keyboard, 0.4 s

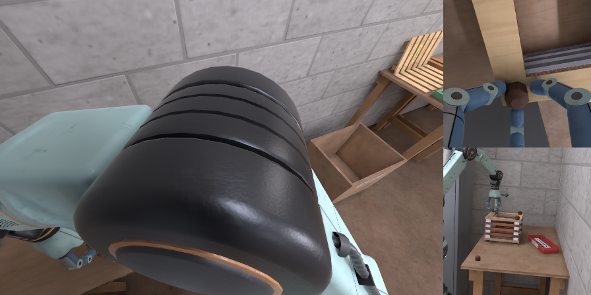R -318 494 86, -1 100 0, 94 1 -34, 35, tips 0 -24 147, 23 13 147, -23 13 147. Base. Head -13 53. Camera 681, 0 80 61, 100 0 0

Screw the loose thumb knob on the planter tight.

> a1 f2 e3 x8 thumb 0 -2 0 index -2 -1 0 middle 1 -1 0
